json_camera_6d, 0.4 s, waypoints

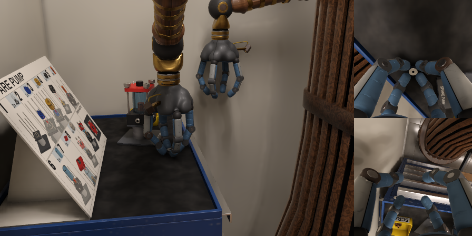R 149 -96 1189, 2 95 31, -43 28 -86, 62, tips 0 -40 179, 41 0 179, -1 41 178, -40 0 179. L -18 81 927, 2 95 31, -94 13 -33, 23, tips 0 21 179, 21 0 179, 0 -22 179, -22 0 180. Base. Camera 382, -2 -95 -31
{"right": {"position": [0.149, -0.096, 1.189], "rotation": [0.903, 0.117, -0.412, -0.428, 0.285, -0.858], "gripper": 0.062, "thumb": [0.000, -0.040, 0.179], "index": [0.041, 0.000, 0.179], "middle": [-0.001, 0.041, 0.178], "ring": [-0.040, 0.000, 0.179]}, "left": {"position": [-0.018, 0.081, 0.927], "rotation": [0.352, 0.284, -0.892, -0.936, 0.125, -0.329], "gripper": 0.023, "thumb": [0.000, 0.021, 0.179], "index": [0.021, 0.000, 0.179], "middle": [0.000, -0.022, 0.179], "ring": [-0.022, 0.000, 0.180]}, "base": [0.000, 0.000, 0.000]}

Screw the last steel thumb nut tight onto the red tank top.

{"right": {"position": [0.149, -0.096, 1.189], "rotation": [0.903, 0.117, -0.412, -0.428, 0.285, -0.858], "gripper": 0.062, "thumb": [0.000, -0.041, 0.179], "index": [0.041, 0.000, 0.179], "middle": [-0.001, 0.041, 0.178], "ring": [-0.040, 0.000, 0.179]}, "left": {"position": [-0.019, 0.081, 0.926], "rotation": [0.364, 0.281, -0.888, -0.931, 0.129, -0.340], "gripper": 0.000, "thumb": [0.000, 0.015, 0.179], "index": [0.015, 0.000, 0.179], "middle": [0.000, -0.014, 0.179], "ring": [-0.015, 0.000, 0.179]}, "base": [0.000, 0.000, 0.000]}
